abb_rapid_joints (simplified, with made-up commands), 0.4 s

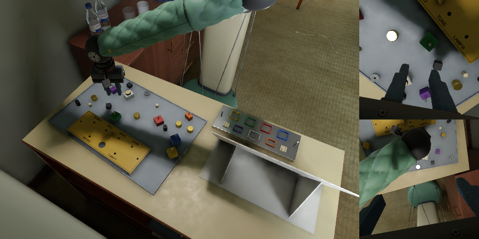R joints 115 35 -93 101 -68 97 -113, 736 -83 1364, 0 0 -100, 0 -100 0, 110. L joints 104 12 -122 89 105 -62 102, 793 -86 972, 0 0 -100, 53 -85 -1, 32. Torso joints 759. Camera 1184 457 1660, -49 -30 -82, -53 85 1
T_ROB_R: MoveAbsJ [115.3,34.7,-93.3,100.6,-68.0,96.9,-113.4], v10, fine, tool0;
T_ROB_R: g_MoveTo 110.0;
T_ROB_L: MoveAbsJ [103.8,11.5,-122.3,89.4,105.1,-61.6,102.3], v10, fine, tool0;
T_ROB_L: g_MoveTo 32.1;
Set_torso [759.2];

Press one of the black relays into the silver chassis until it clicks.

T_ROB_R: MoveAbsJ [115.3,34.6,-93.3,100.6,-68.1,96.9,-113.3], v10, fine, tool0;
T_ROB_L: MoveAbsJ [99.0,4.7,-122.7,82.1,104.6,-60.2,104.5], v300, fine, tool0;
